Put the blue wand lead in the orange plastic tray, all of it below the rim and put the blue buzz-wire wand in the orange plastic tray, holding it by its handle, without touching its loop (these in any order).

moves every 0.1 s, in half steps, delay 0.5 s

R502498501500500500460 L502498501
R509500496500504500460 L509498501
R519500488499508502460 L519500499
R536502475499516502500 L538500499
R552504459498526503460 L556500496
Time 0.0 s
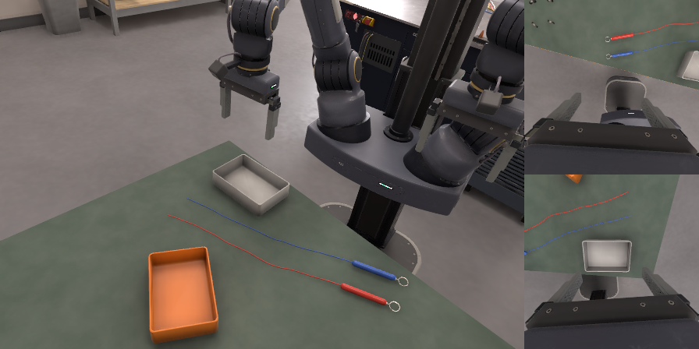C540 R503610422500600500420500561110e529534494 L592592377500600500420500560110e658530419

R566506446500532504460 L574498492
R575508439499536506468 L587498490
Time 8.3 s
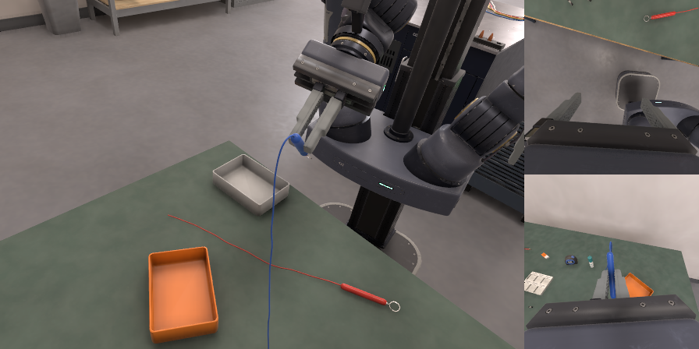C540 R515564344454555430412485546010e545538464 L632592372500600500420500560110e677532436

R437484517505482524500
R443486515504484521500
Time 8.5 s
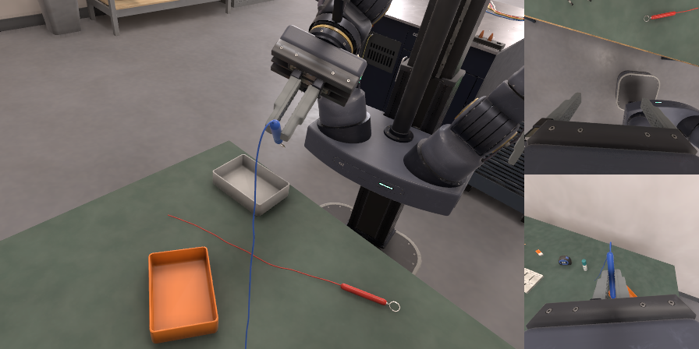C540 R507561345455551427411475537010e541539466 L632592372500600500420500560110e677532436

R447490515505486519500
R454492512505488519500
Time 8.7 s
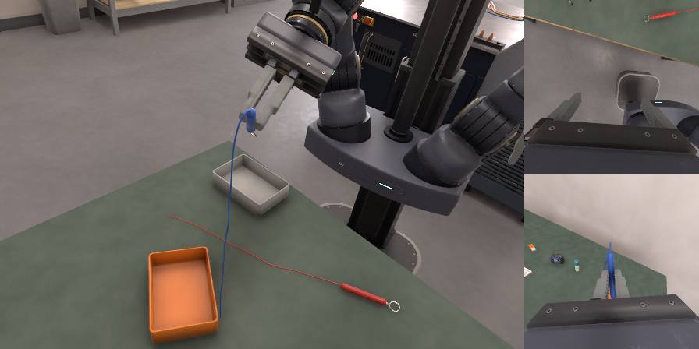C540 R499558346456549425411466530010e536539468 L632592372500600500420500560110e677532436

R461494512504490516500
R466496510504492514500
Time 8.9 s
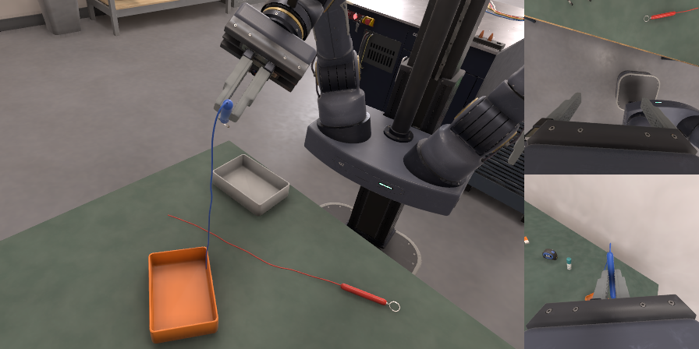C540 R492557348456546423413457523010e533540470 L632592372500600500420500560110e677532436

R473496510504494509500
R479496508502496508500
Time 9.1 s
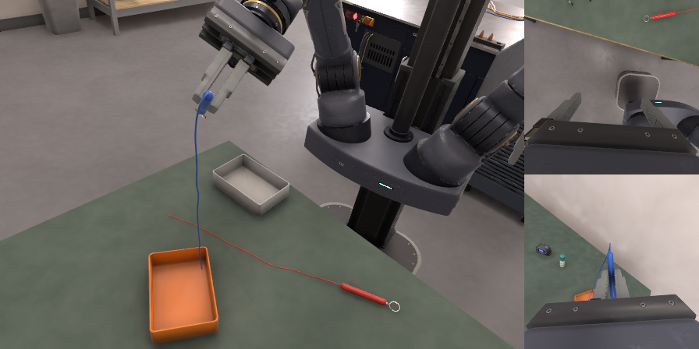C540 R486555349458545421415450517010e529541471 L632592372500600500420500560110e677532436

R482496508500496507500
R484496507501496505500
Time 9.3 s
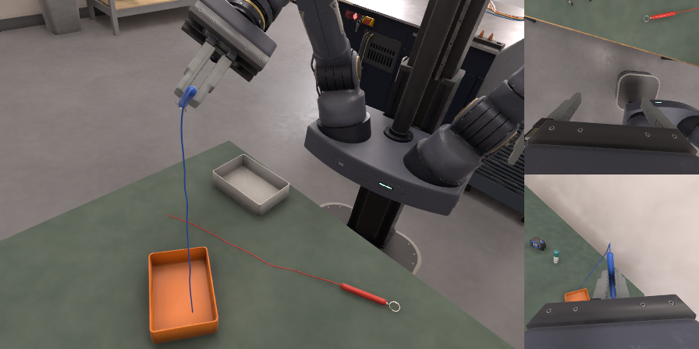C540 R481555350458543420418444513010e527542472 L632592372500600500420500560110e677532436

R490498506
hold
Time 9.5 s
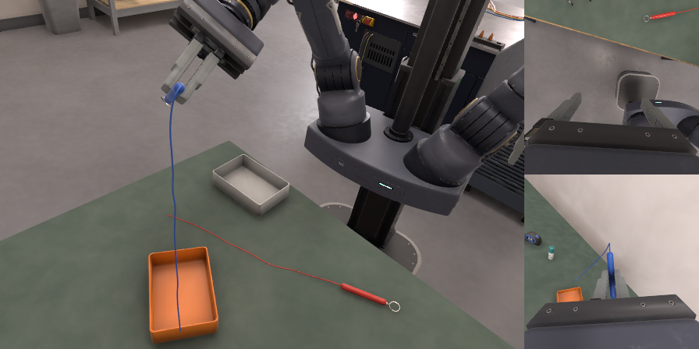C540 R478554351458543420420440510010e525543472 L632592372500600500420500560110e677532436

R501498503499500502500
hold
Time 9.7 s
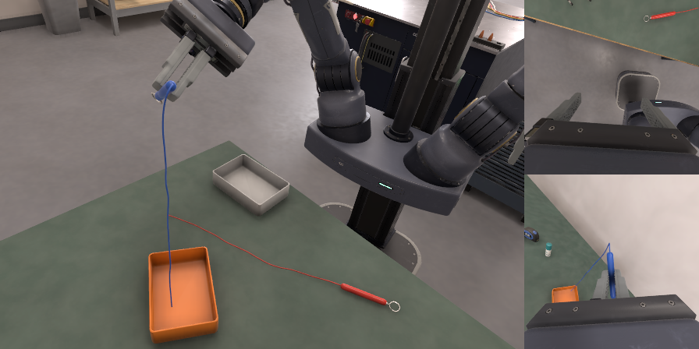C540 R476554352458542420422438508010e524543473 L632592372500600500420500560110e677532436

hold
hold
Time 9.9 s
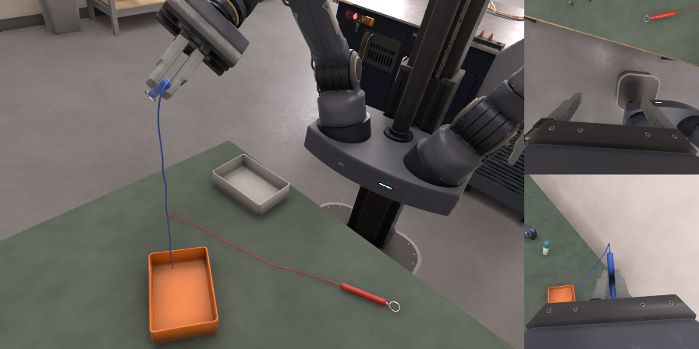C540 R474554352459542419423437506010e523544473 L632592372500600500420500560110e677532436

hold
hold
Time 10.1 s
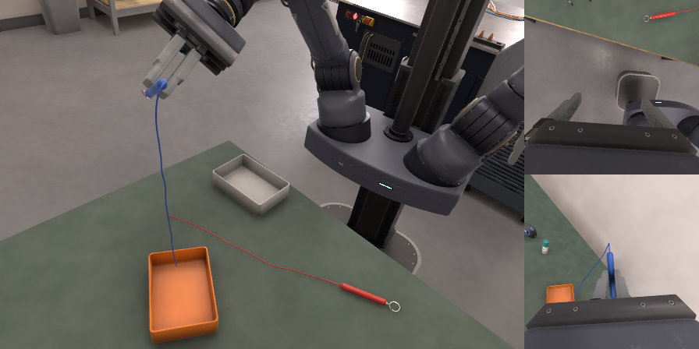C540 R474554352459542419423437506010e523544473 L632592372500600500420500560110e677532436

hold
hold
